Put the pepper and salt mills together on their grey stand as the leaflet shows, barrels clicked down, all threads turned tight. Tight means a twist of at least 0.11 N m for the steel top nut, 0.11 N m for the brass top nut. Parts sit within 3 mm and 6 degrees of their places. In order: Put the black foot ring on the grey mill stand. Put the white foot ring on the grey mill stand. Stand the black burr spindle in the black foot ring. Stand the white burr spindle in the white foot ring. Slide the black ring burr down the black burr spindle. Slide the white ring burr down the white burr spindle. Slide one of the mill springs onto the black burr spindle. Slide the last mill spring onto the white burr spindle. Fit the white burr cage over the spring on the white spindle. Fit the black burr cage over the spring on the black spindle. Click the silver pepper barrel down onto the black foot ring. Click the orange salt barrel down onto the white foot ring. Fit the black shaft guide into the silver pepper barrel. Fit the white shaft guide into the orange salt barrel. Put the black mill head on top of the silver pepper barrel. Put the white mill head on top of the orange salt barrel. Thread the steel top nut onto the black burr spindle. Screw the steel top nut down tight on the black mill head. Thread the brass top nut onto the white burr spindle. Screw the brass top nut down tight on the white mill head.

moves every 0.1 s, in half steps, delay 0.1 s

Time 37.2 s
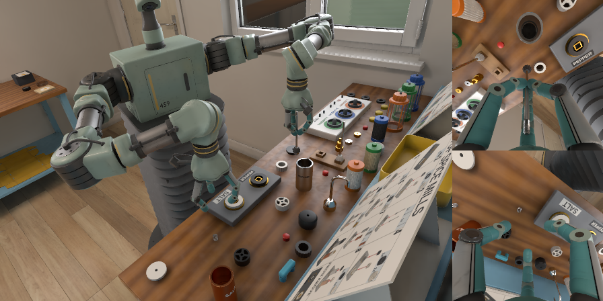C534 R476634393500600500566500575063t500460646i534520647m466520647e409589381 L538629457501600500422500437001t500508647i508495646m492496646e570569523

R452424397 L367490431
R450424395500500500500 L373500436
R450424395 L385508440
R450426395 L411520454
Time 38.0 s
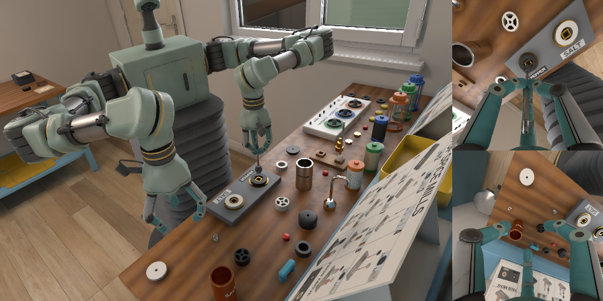C534 R460612358501600501565499576063t500460646i534520647m466520647e395568380 L507633441500600500422500437001t500508647i508495646m492496646e560570488

R473492443
R485506468
R492512486
L500498502
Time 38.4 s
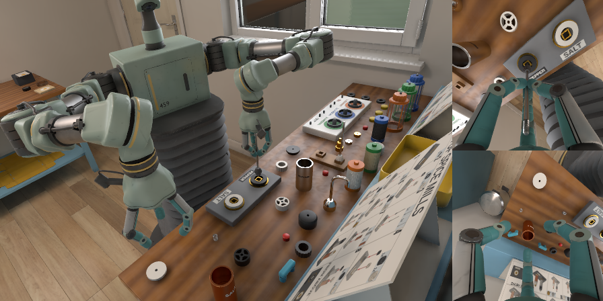C534 R456610348501600500565499576063t500460646i534520647m466520647e394565380 L507634441500600500422500437001t500508647i508495646m492496646e560572487

hold
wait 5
R500498504 L500498504
hold
hold
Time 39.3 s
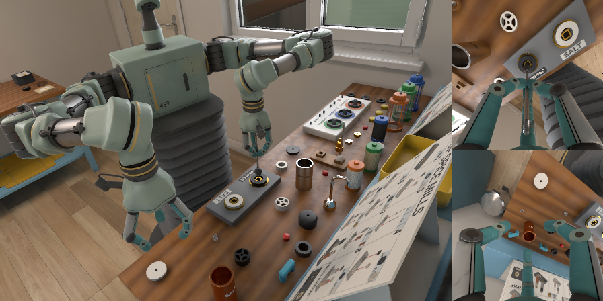C534 R456611348500600500566500576063t500460646i534520647m466520647e394566380 L507634441500600500422500437001t500508647i508495646m492496646e560572487

R500496504
L500498502
Lm508503495
hold
L500502502500502500500
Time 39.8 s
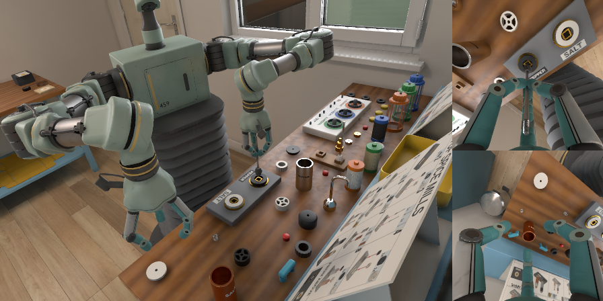C534 R456611348500600500566500576063t500460646i534520647m466520647e394566380 L507634441500600500422500437001t500508647i508495646m492496646e560572487

L498512500498504500500
L498516498498506500500
L498516500
L498512500
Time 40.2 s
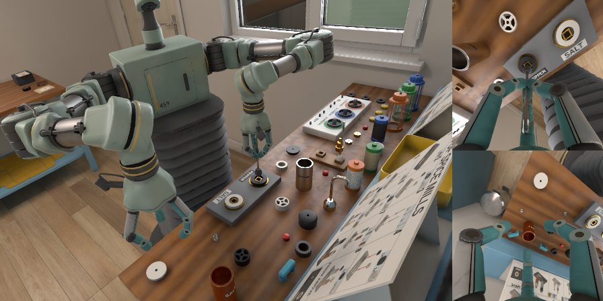C534 R456611348501600500566500576063t500460646i534520647m466520647e394566380 L507636441500600499421500438001t500507646i508495646m492495646e560573487

hold
hold
hold
hold
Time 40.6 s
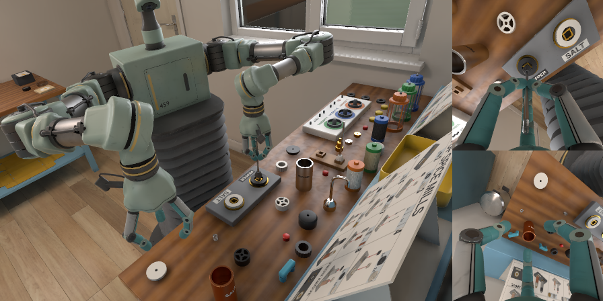C534 R456611348500600500566500576063t500460646i534520647m466520647e394566380 L507638440500600499421500439001t500507646i508495646m492495646e560574487

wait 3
L498496502498500500500
L498496502496498498500
hold
hold
L498498502498500500500
